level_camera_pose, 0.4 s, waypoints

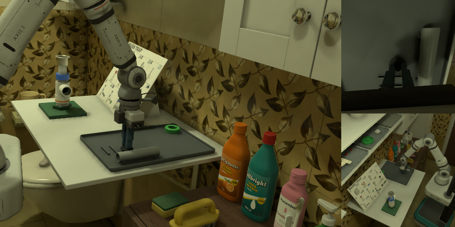R -95 492 1138, -1 100 0, 58 0 -81, 13. Base. Camera 525, 3 31 95, 100 -9 0
R476623535499600500558500419013 B500500500

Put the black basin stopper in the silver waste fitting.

R474609537499600500558500419006
